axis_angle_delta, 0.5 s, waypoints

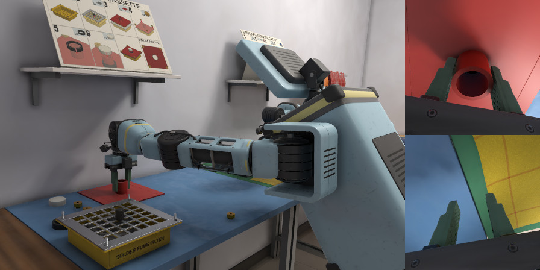R 397 -199 90, 0 -1 -100, -9 -100 1, 35. L 711 313 28, 0 0 -100, 0 -100 0, 44. Base. Camera -293 997 410, 66 -74 -15, -74 -67 4

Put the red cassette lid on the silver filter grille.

right position: 0.0 0.0 0.0
left position: -1.2 -0.2 3.2; rotation: 0.14 -0.84 0.52 0.1; gripper: 3.4
base: 0.0 0.0 0.0
